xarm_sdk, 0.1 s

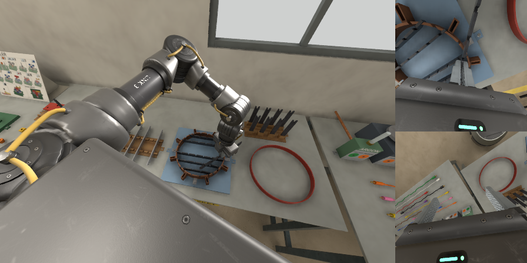R 418 -476 460, 0 0 -100, 0 100 0, 110. L 445 92 94, 0 0 -100, -46 -89 0, 5. Base. Head 30 53. Camera 115 37 691, 52 30 -80, 50 -87 0
right.set_servo_cartesian([418.2, -476.2, 460.4, 180.0, 0.0, 180.0])
right.set_gripper_position(850)
left.set_servo_cartesian([445.2, 91.7, 93.5, 179.7, 0.0, -27.2])
left.set_gripper_position(36)
base.move(0.0, 0.0, 0.0)
head.move(30.0, 53.0)

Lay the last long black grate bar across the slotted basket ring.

right.set_servo_cartesian([418.0, -476.0, 460.5, 180.0, 0.0, 180.0])
left.set_servo_cartesian([444.6, 118.9, 94.4, 179.7, 0.0, -37.7])
left.set_gripper_position(0)
